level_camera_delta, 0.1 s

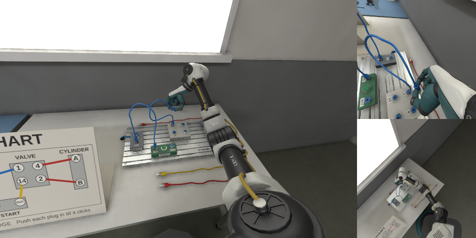R 9 426 559, -2 92 -38, -85 19 50, 3, tips 18 34 106, 19 59 108, 7 45 63, -10 43 56, -22 42 51. Base. Head -41 36. Camera 565, 5 65 76, 100 -7 0

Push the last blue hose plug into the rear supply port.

R451500474485492512497t501509495i502491495m500501499r500500499l500501499 B500500500
